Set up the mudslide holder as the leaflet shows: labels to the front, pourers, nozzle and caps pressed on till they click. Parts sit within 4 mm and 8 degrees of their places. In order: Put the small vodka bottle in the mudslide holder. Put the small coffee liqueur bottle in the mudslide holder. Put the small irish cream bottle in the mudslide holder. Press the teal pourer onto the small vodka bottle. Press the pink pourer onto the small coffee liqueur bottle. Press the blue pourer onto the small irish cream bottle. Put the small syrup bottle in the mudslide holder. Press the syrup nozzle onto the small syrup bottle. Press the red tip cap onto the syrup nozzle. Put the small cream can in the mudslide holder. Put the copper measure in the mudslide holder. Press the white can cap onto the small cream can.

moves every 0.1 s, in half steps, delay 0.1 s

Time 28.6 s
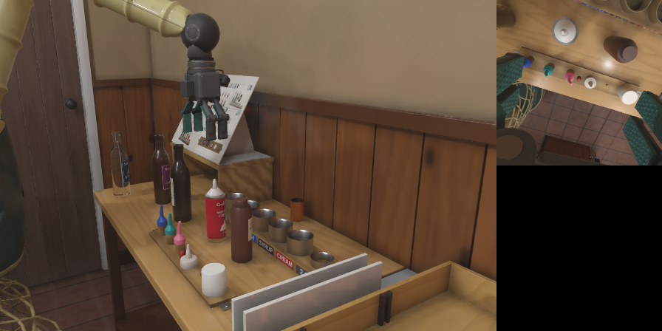C515 R472540485500600500554501416112e364441514

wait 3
Re503494501
Re504488500
Re507486501
R498502501e507484501
Re507482501
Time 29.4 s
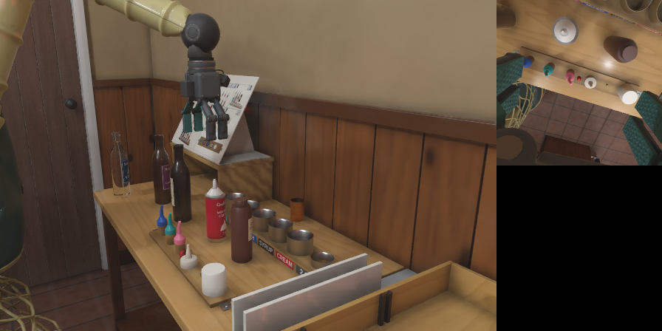C515 R472540485499600500554501416112e365439515

Re510480502
Re512476501
Re513474501
Re513472501
Re516470502
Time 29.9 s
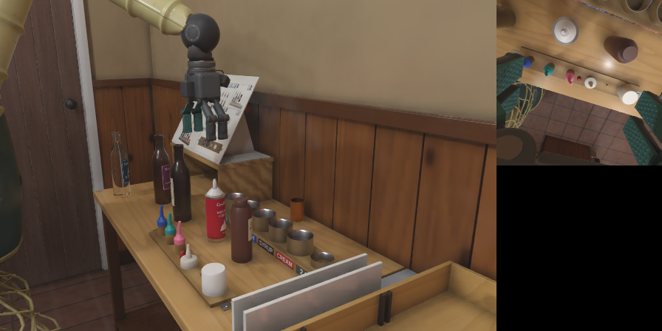C515 R472541485499600500554501416112e367433515

R500500500e516468502
Re518468501
Re518468501
Re520468500
Re520466500
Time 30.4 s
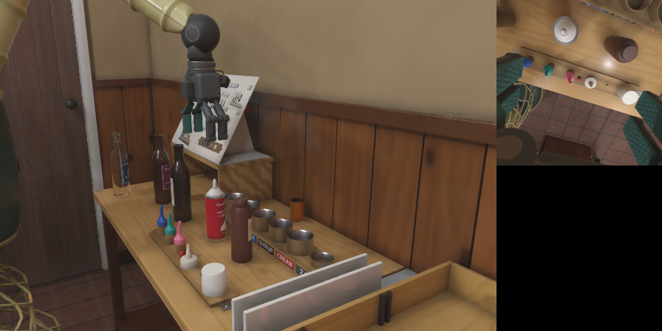C515 R472541485499600500554501416112e372425515

Re522466499
R500500500e522466499
Re522468499
Re522468499
Re522468499
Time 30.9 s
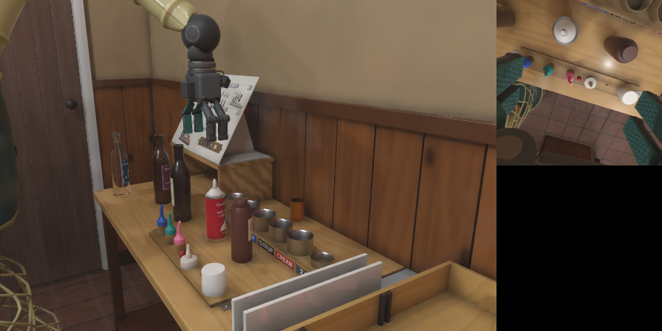C515 R472541485499600500554501416112e378415515

Re523468498
Re523468498
Re524468496
Re524470496
Re523470498
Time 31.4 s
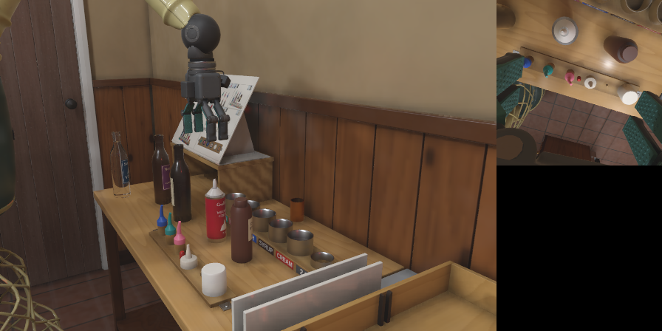C515 R472541485499600500554501416112e385407514

Re525470497
Re526470495
Re526472495
Re525472497
Re526472495
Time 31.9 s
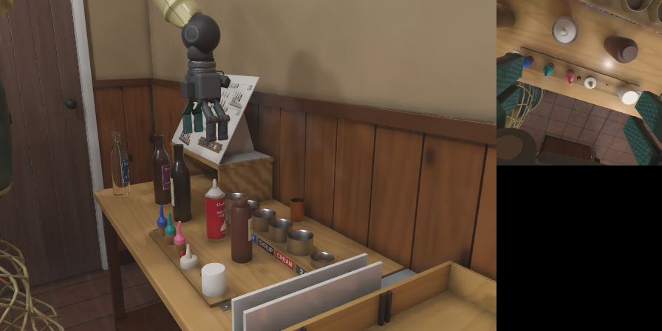C515 R472541485499600500554501416112e392399514

Re522476495
R500498500e518482496
Re514484498
Re512486497
hold
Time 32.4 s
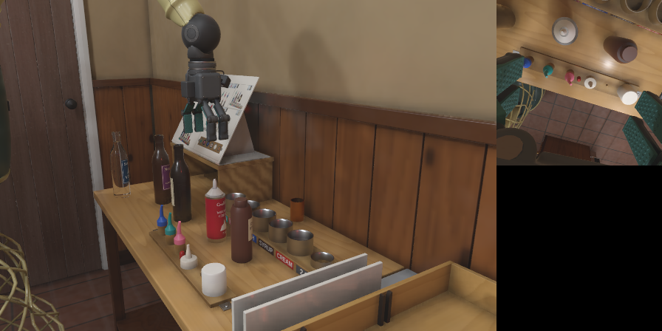C515 R472540485499600500554501416112e398393513

Re507492497
hold
hold
hold
hold
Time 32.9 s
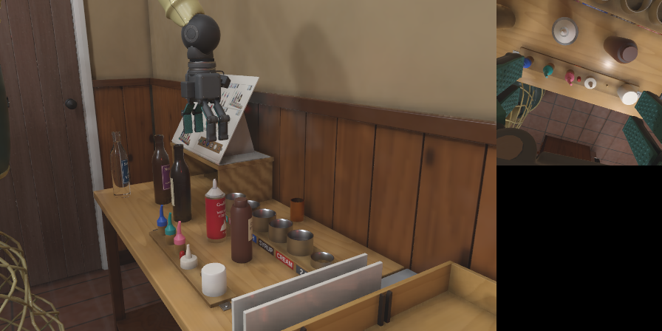C515 R472541485499600500554501416112e400391512

B500500498
B502500487
B505500470
R500500496 B506500456
B507500451
B507500454
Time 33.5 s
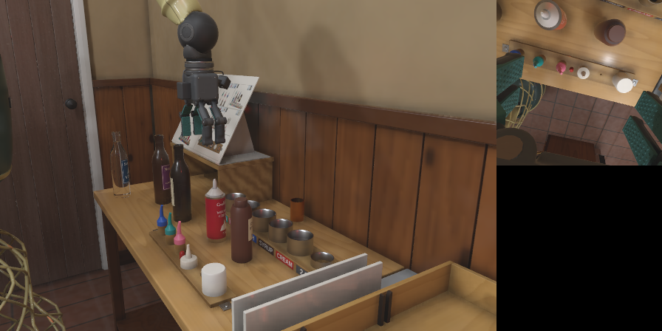C515 R472541471499600500547500412112e401391504

B505500467
hold
R499498507
hold
hold
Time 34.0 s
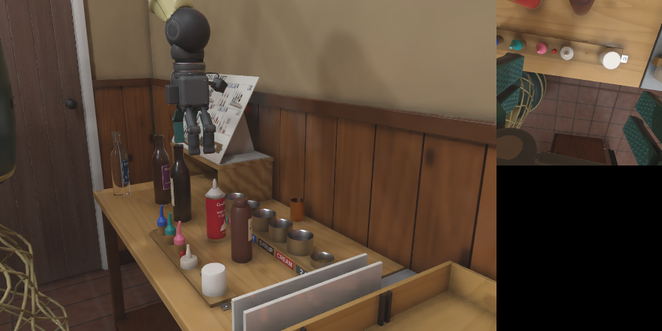C515 R470540455500600501538501408112e403391494

hold
Re499498492
Re497486464
Re495478436
Re495478426
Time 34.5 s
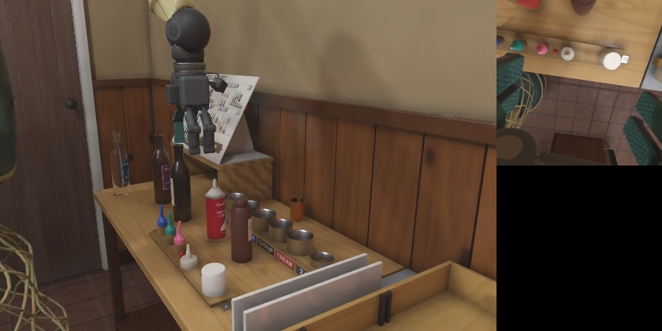C515 R469540455499600500538500408112e402390491

Re495482426
Re496484427
Re496488427
Re497492429
R499500498e497494431
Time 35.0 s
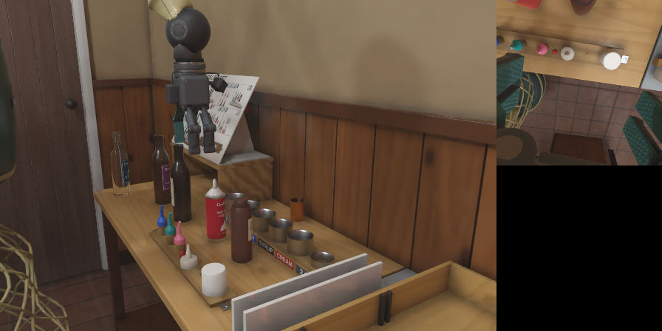C515 R470540455499600500538500408112e401385471

Re497496431
Re496500432
Re496502434
Re498504433
Re497506431
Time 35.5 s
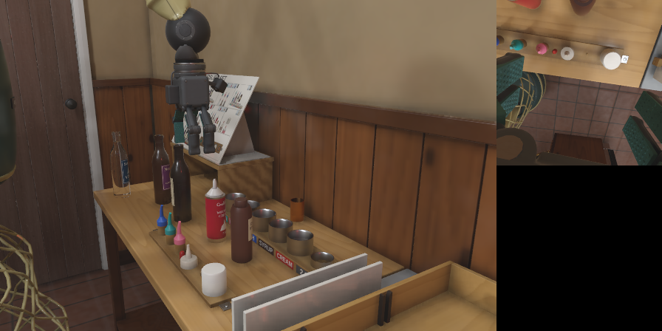C515 R469540455499600500538500408112e400385452

Re497510431
R494500511500500500460e496506453
R482502528500500500460
R468502552500496500460
R458502572500490500474
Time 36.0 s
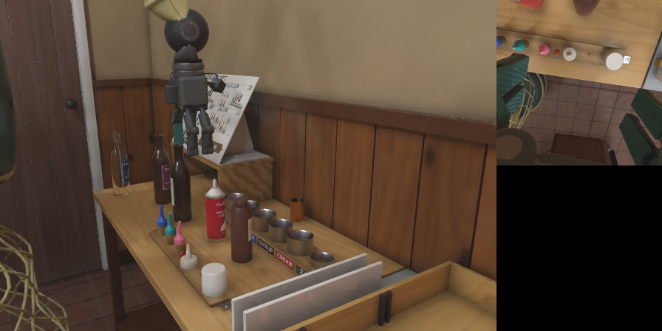C515 R468541457499600500539501408096e400386440

R450504584500482500500
R448506589500472500500
R447506592500464500500
R445504593502458499500
R444504594502454499500
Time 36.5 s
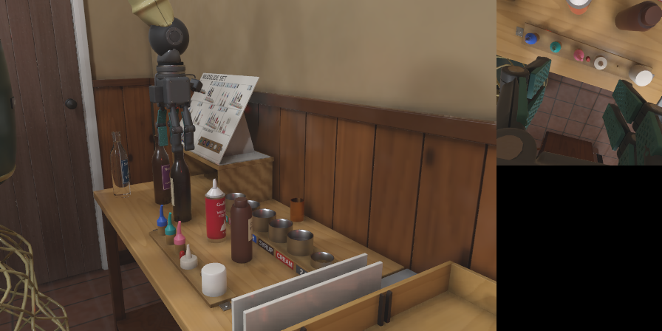C515 R455542480500600499557499418071e397382454

R444504594503454501500e501498526
R444506594501454502500e506504519
R446506595501454502500e507504525
R445506593503454501500e505504535
R444504595503452501500e505504540
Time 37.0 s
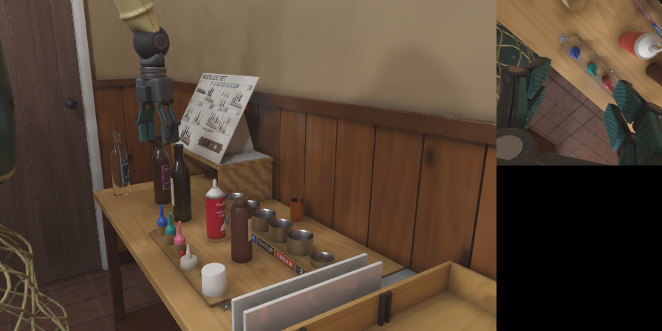C515 R439544505500600499586500450071e396382464

R443504596502452499500e504506542
R444506595502454499500e505508544
R445506593501454502500e507510545
R445506593501454502500
R446506595503454501500
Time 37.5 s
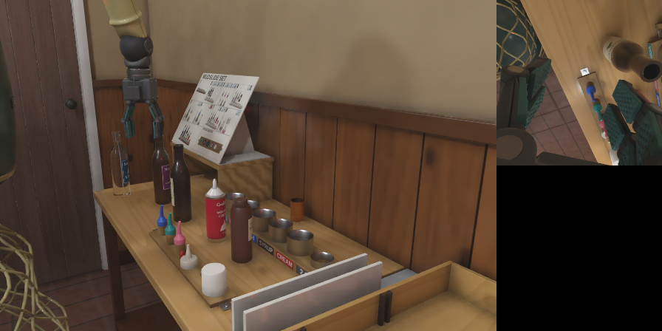C515 R423546531500600499600499492071e396383478

R444504595503452501500
R445504593501452502500
R446504595501454502500
R444506595503458501500
R444506595503464501500
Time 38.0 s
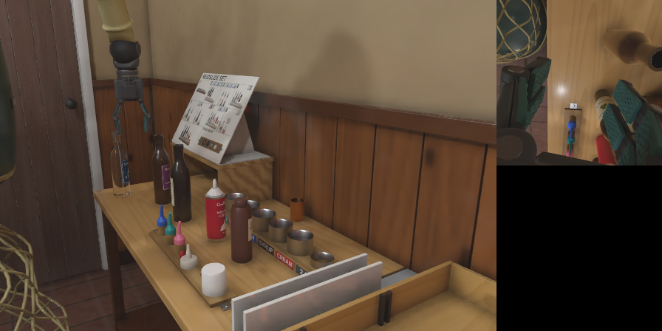C515 R408547556500600499593500536071e397387494

R447504592503472501500
R452504583502480499500
R461504568500488500500
R470504551501496502500
R483502530
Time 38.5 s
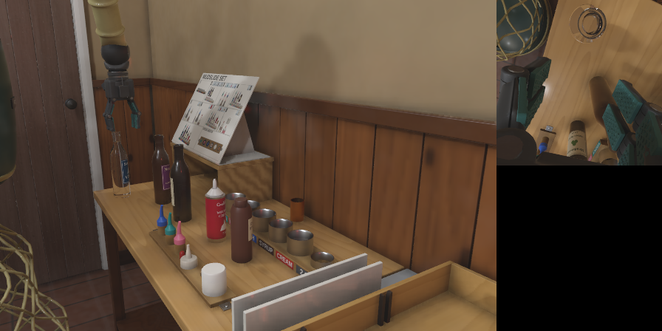C515 R394549579501600499582500557071e395393510

R494500511
hold
hold
hold
R488512512
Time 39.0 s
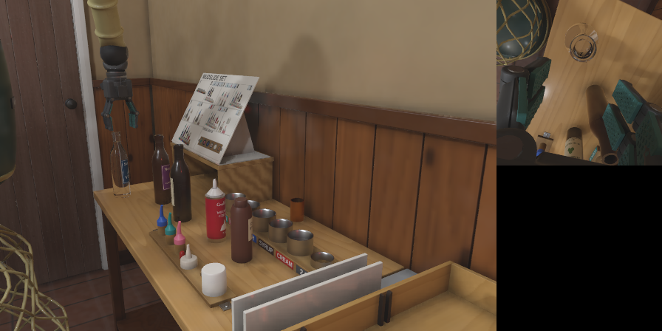C515 R392549583500600500582500558071e394394513

R475526522500500500474
R468542532
R468552532e489532562
R479552521e504534547
R491540509e517530528
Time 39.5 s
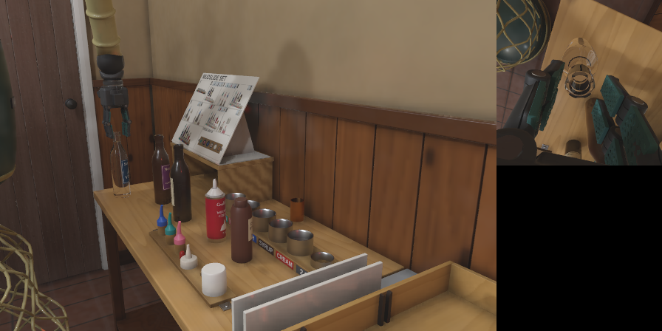C515 R386558589500600499582501558045e392399524

R498522501502500499500e516516510
R500508500502500499460e504504505
R498502501500500500460
R498502501500498500460
R500502500500498500474
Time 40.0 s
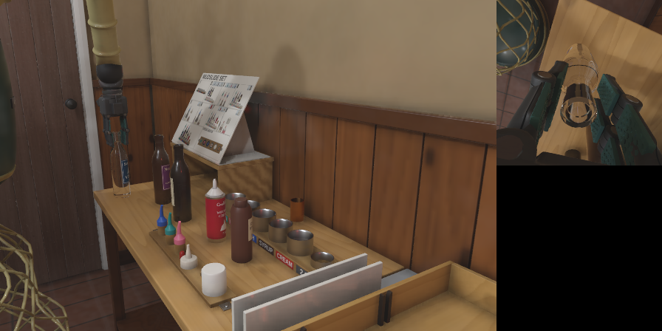C515 R384563590500600500582500557026e394403528

hold
hold
hold
hold
R501480497502502499500
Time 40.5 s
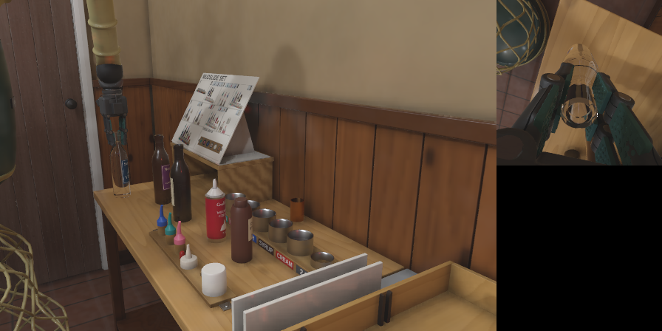C515 R384563590500600500581500558025e395403528

R503456497
R509428491500508500500
R516406482500516500500
R528400470502524499500
R537404459502534499500
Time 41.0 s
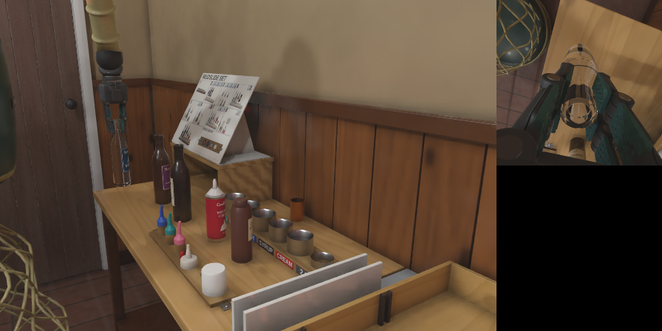C515 R386550588500600499585500552025e394395517

R544412452500548500500
R551418448500558500500
R556424444502562499500
R558428439502564499500e465460422
R563430436500566500500e463466429
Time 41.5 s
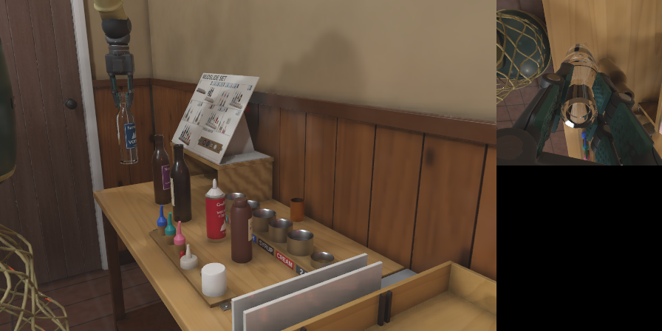C515 R399527575500600500600500509025e388382493

R567434439500564500500e457472443
R573440443499564498500e458474451
R576444444499566498500
R581448446499566498500
R586452448499566498500
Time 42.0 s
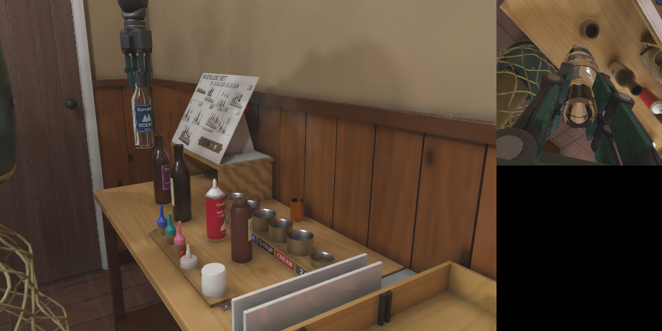C515 R418511559499600500586501449025e379374477

R589458453499566498500
R592462456501564497500
R597470458501564497500
R598480460499566498500
R600496464499566498500
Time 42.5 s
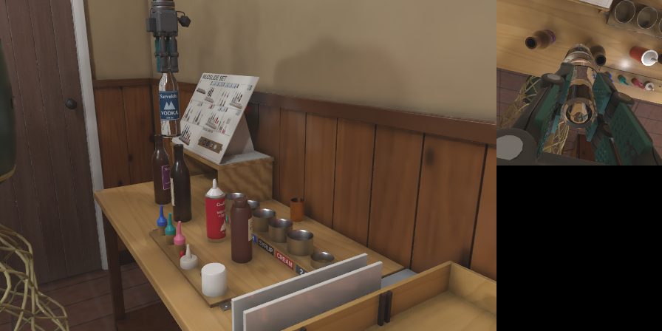C515 R443501546500600501540501408025e375373476

R601514470499564498500
R593536478499564498500
R585554484499564498500e552538562
R573572491499562498500
R559584500500558500500
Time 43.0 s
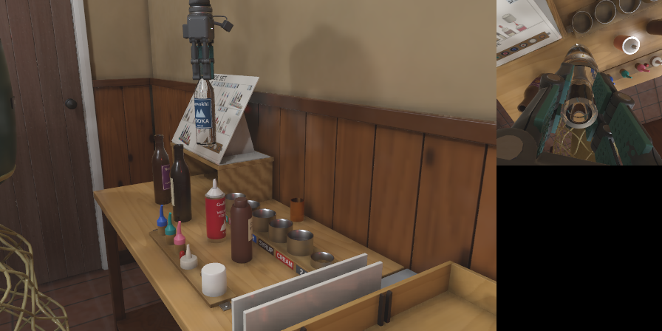C515 R469508538500600500479500402025e385379490

R551590506500550500500
R546592505497542499500
R540586506497528499500
R534576507500518500500
R526558504
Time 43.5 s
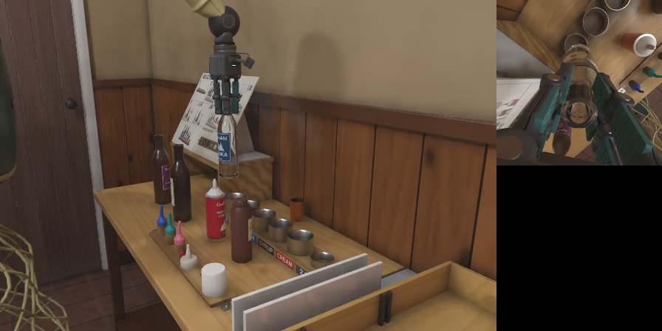C515 R484533539500600500440500420025e401394506

R516540502500504500500
R505518502
R499502503
hold
hold
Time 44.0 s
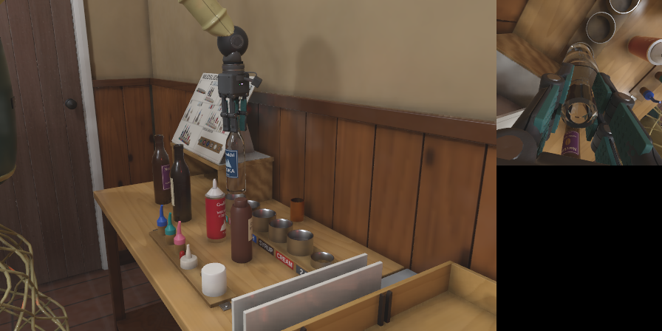C515 R488543540500600500436500423025e408401510

R495510498
R490524498
R493536499
R498540501
R498536501
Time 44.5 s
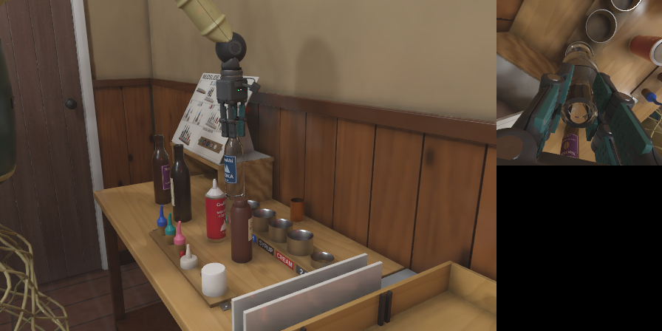C515 R487549540500600500436500423025e410403510

R498530501
R497520499
R497512499
R500502500
hold
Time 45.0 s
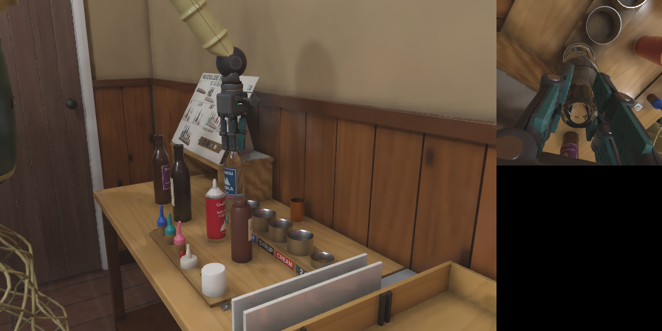C515 R487557539499600500436500423025e414408512

hold
R500498500
R500500500501500497519
hold
R500498500
R500498500500500500500
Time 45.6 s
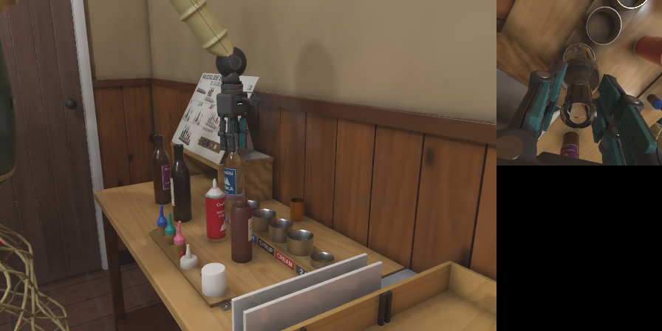C515 R487557539500600500436500423044e414408512

R498496501
R498480501
R498460501
R496446500
R488440503500498500526
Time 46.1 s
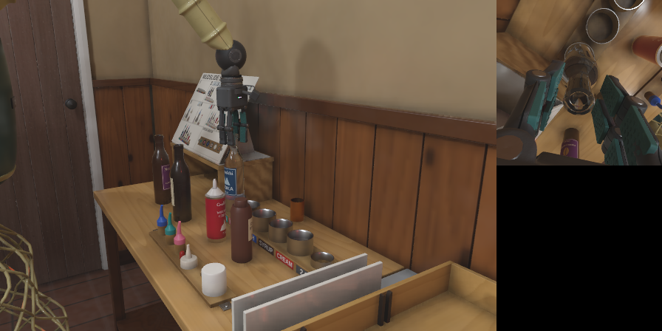C515 R487551540500600500436500423044e411405511

R471442509500492500500
R450448516500482500500
R429458523498458501500
R416470527498436501500e466460463
R410488530500422500500
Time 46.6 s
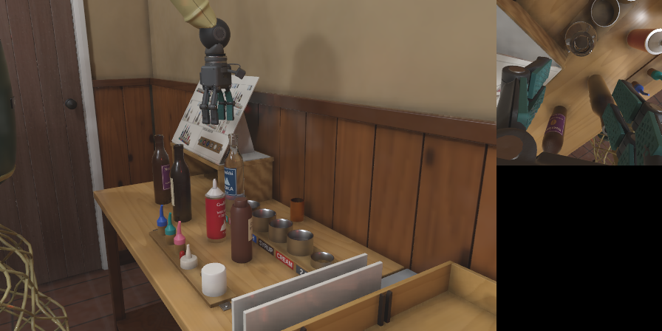C515 R474537544501600500456500410070e399394508

R411500531501418502500
R415510534499418503500
R415518536498416501500
R415522536500416500500
R415524534501416502500
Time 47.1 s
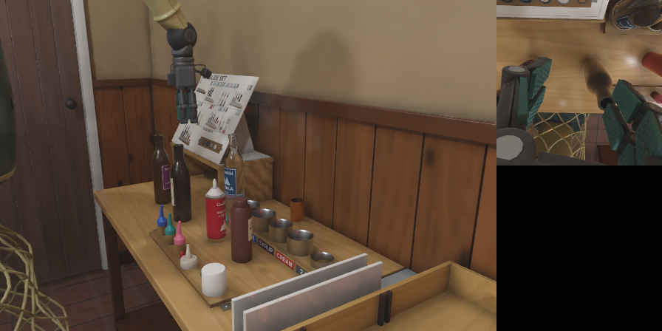C515 R450539552501600500534499406070e395388499

R416528533501418502500
R419528534500420500500
R421526534500434500500
R428524530501454502500
R445520523501474502500
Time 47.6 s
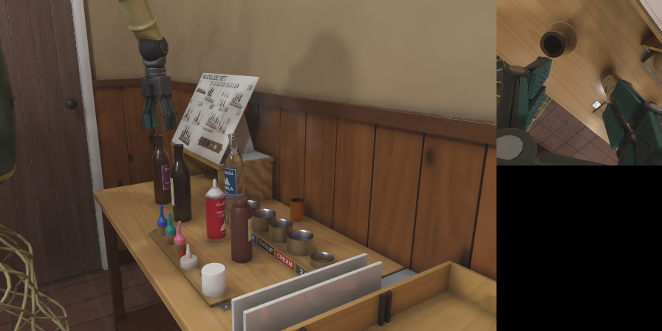C515 R427546561501600500587499451070e397389500

R463516515501490502500
R482508508
R495500502500500500500
hold
hold
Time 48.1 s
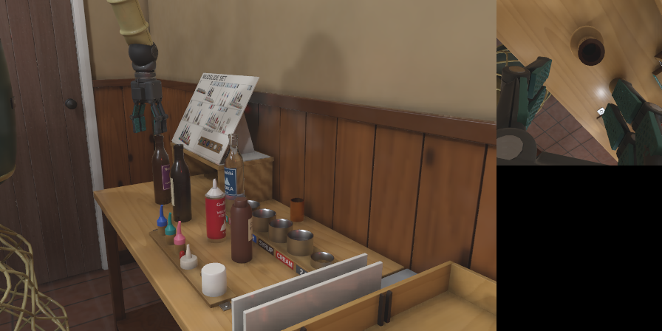C515 R420549564501600500591500459070e395390504

R507514515
R515528528498500501474
R522542538
R520552539e532544542
R512550526e527538536
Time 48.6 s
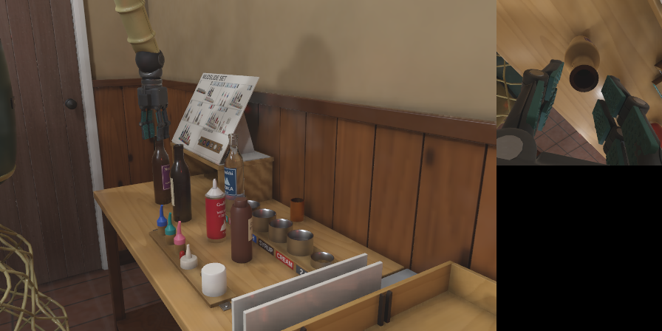C515 R424556571500600499591500459043e399395510

R505538511e515526528
R502520504e505512515
R498508501502500499460e501504506
R500502500502500499460
R500502500500500500463
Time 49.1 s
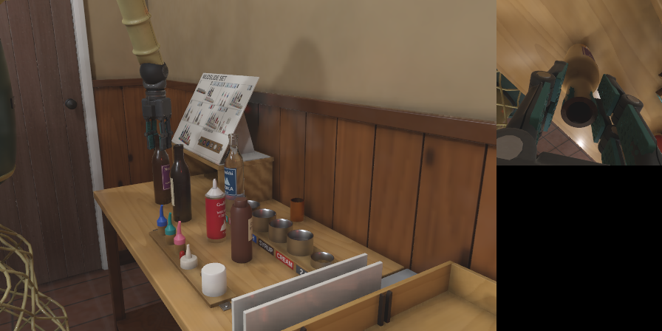C515 R425563573500600500591500459027e403402516

hold
hold
hold
hold
R499480498
R500456496500502500500
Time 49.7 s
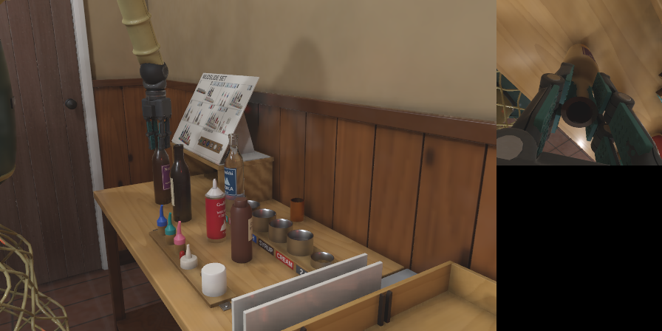C515 R425563573500600500591500458025e403402516

R500428485502510499500
R498408470502518499500
R497404451500530500500
R498410437500542500500
R499420426500554500500
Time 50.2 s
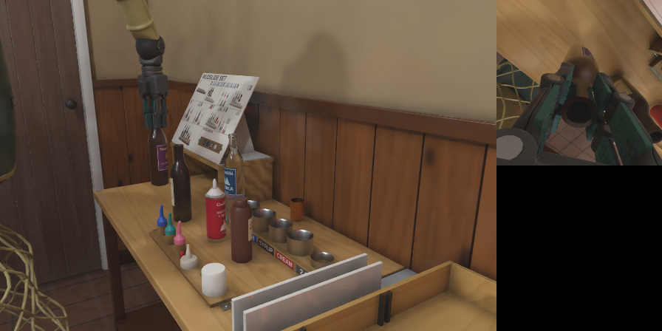C515 R425542565499600500582501442025e395389503

R499426419500564500500
R500432412499566498500
R505436408499568498500
R513440408500568500500
R527446409498568501500
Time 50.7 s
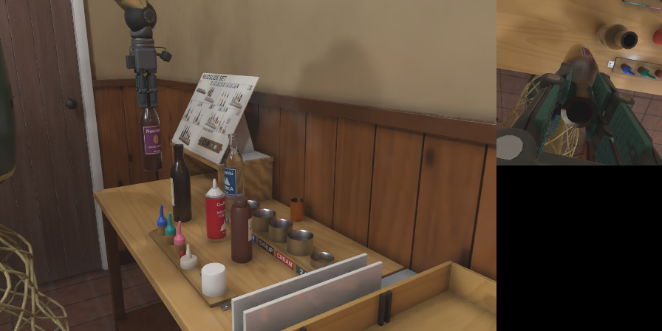C515 R425524541500600501534501406025e376375486

R545454414497566499500e456482476
R560464420499566498500e475492489
R577478432500568500500e498502510
R590492446499568498500e521514532
R599506462499568498500e539524548
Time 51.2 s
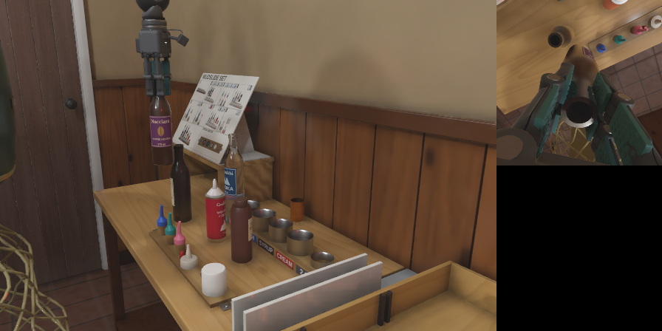C515 R441515520499600501472500404025e367371480

R604514477499568498500e553532559
R605522490499568498500
R605528499499568498500
R600534507499566498500
R599538515497564499500
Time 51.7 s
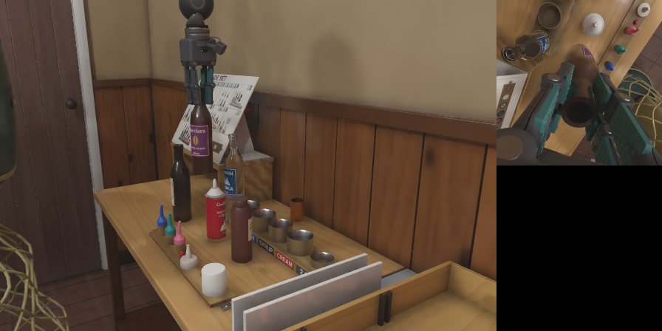C515 R469522516499600501419500441025e383380495

R596544518497558499500
R592548520498548496500
R580552517498534496500
R566554514499522498500
R542546510499512498500
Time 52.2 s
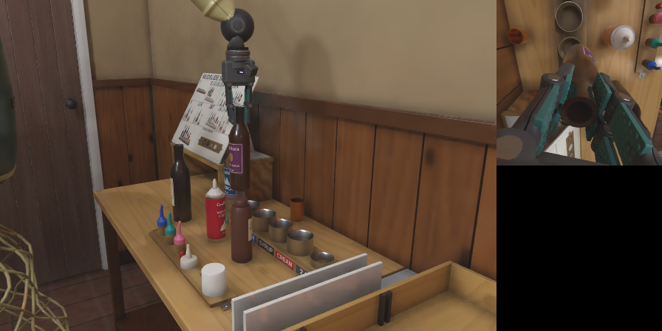C515 R494536521499600500402499481025e402398512

R520536504499506498500
R505516502
R499500498
R499494498
hold
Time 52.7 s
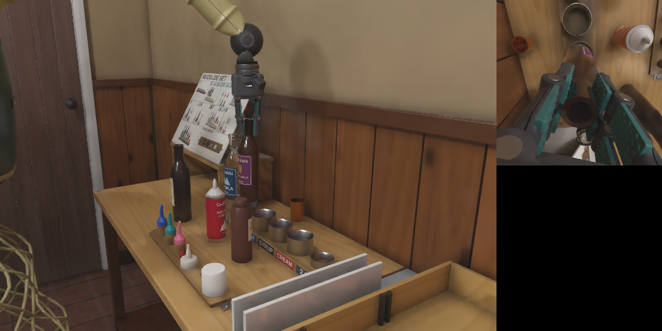C515 R498543522500600500401500485025e409405515

R498500501
R496516500
R494536501
R496548500
R498550501
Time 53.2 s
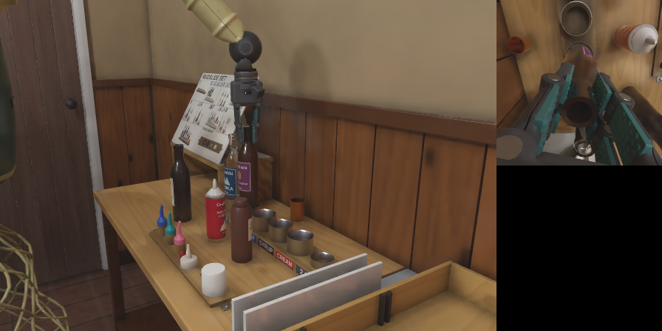C515 R497549522500600500401500485025e410407515

R500536500
R498522501
R498506501
hold
hold
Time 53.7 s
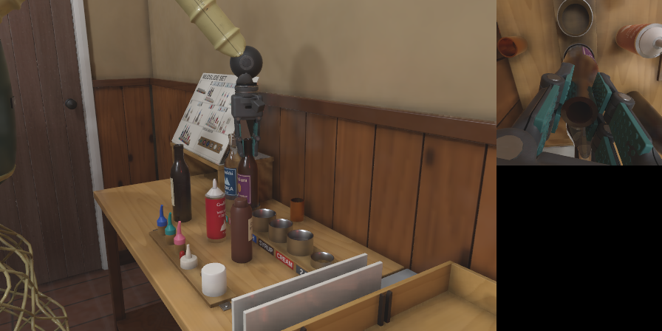C515 R497557522500600500401500485025e415412516

hold
R498498501
R498500501502500499519
hold
hold
R500498500500500500500
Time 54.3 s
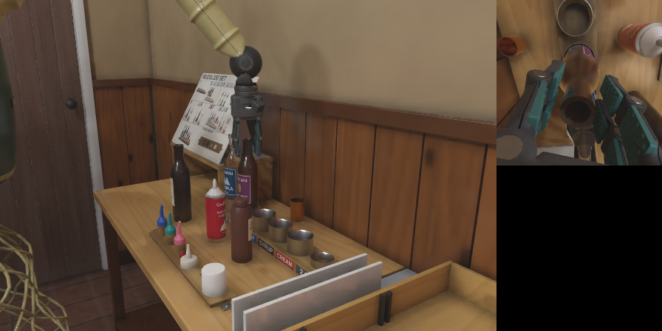C515 R497557522500600500401500485044e415412516

R500494500
R500478500
R498458501
R494444501
R486442502500498500526
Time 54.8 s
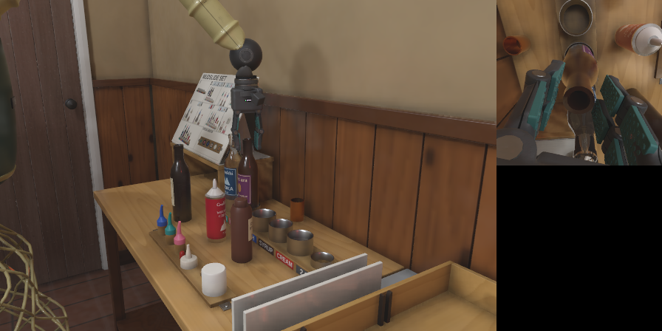C515 R497551522500600500401500485044e413409515

R466448507500490500500
R442458508500478500500
R422470511500452500500
R412482514498426501500
R410498514498416501500e474456444
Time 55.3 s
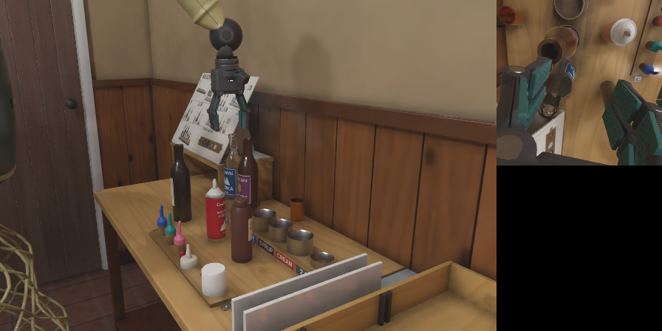C515 R482539524501600500409501458070e401397512

R413510515499412503500
R413518517499412503500
R413522517501412502500
R412524518501412502500
R415522516500416500500
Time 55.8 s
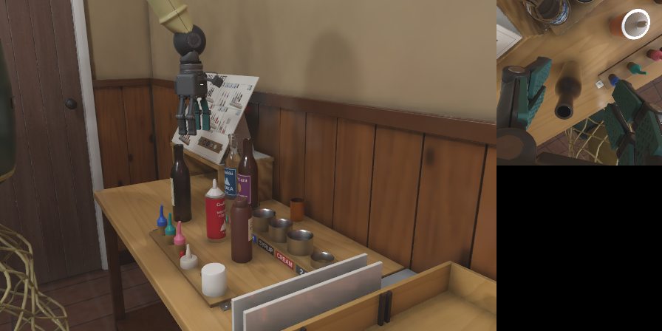C515 R458543529500600500472500404070e396388498

R417522516498426501500
R422520516499440503500
R438516513501464502500
R457510506501486502500
R477504504500496500500
